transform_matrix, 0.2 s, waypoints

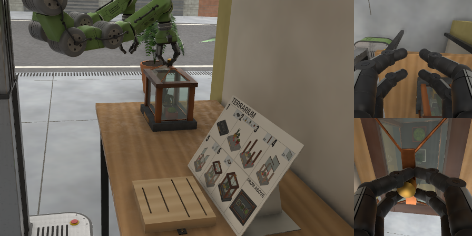R 573 90 267, 15 -2 -99, -99 -2 -15, 0, tips 19 -5 141, 18 7 143, -18 8 143, -18 -16 146. L 437 440 250, 0 0 -100, 100 4 0, 16, tips 18 16 146, 18 -16 146, -18 -16 147, -18 17 147. Base. Camera 166 -1593 672, 25 90 -36, 97 -24 6
right matrix: 0.019 -0.989 0.150 0.573 -1.000 -0.023 -0.021 0.090 0.024 -0.149 -0.989 0.267; gripper: 0.000; thumb: 0.019 -0.005 0.141; index: 0.018 0.007 0.143; middle: -0.018 0.008 0.143; ring: -0.018 -0.016 0.146
left matrix: -0.036 0.999 -0.001 0.437 0.999 0.036 -0.001 0.440 -0.001 -0.001 -1.000 0.250; gripper: 0.016; thumb: 0.018 0.016 0.146; index: 0.018 -0.016 0.146; middle: -0.018 -0.016 0.147; ring: -0.018 0.017 0.147
base: 0.000 0.000 0.000

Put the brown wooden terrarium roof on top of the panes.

right matrix: 0.021 -0.989 0.145 0.573 -0.999 -0.025 -0.025 0.090 0.028 -0.144 -0.989 0.264; gripper: 0.062; thumb: 0.018 -0.038 0.147; index: 0.018 0.043 0.146; middle: -0.018 0.046 0.146; ring: -0.018 -0.045 0.146
left matrix: -0.036 0.999 -0.002 0.438 0.999 0.036 0.000 0.440 0.000 -0.002 -1.000 0.250; index: 0.018 -0.016 0.147
